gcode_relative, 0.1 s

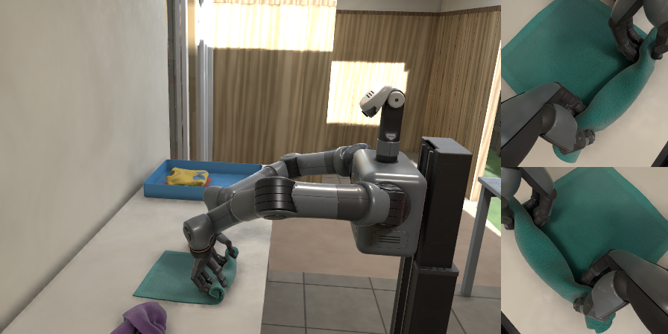R 523 -83 838, -67 3 -74, 72 25 -65, 13, tips 17 32 124, 25 61 125, 6 62 124, -14 61 121. L 525 87 838, -67 2 -74, -70 29 65, 12, tips 17 -34 123, 25 -62 124, 6 -62 124, -13 -57 121. Base. Camera 321 1264 1605, 10 -95 -30, -99 -11 3

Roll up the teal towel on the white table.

T1 G91 G1 X1.9 Y0.1 Z0.5 A0.4 B3.6 C0.0 S9.8
T2 G91 G1 X1.7 Y0.2 Z0.7 A0.1 B3.4 C0.0 S7.0
